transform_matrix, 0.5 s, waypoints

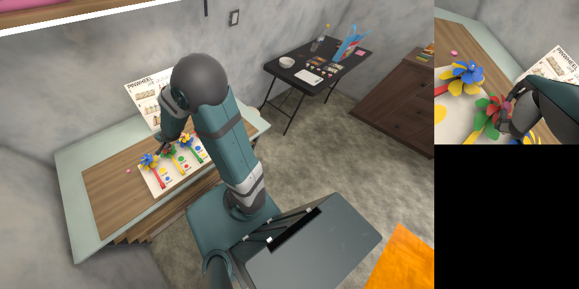R 501 173 93, 0 0 -100, 94 33 0, 10, tips 18 29 107, 18 63 108, 7 44 64. Base. Camera 1 138 751, 48 -27 -84, -49 -87 0
matrix: -0.332 0.943 -0.002 0.501 0.943 0.332 0.001 0.173 0.002 -0.001 -1.000 0.093; gripper: 0.010; thumb: 0.018 0.029 0.107; index: 0.018 0.063 0.108; middle: 0.007 0.044 0.064
base: 0.000 0.000 0.000

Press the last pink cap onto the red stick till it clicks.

matrix: -0.395 0.919 -0.001 0.503 0.919 0.395 0.000 0.209 0.001 0.000 -1.000 0.120; gripper: 0.011; thumb: 0.017 0.028 0.106; index: 0.017 0.066 0.108; middle: 0.007 0.044 0.073
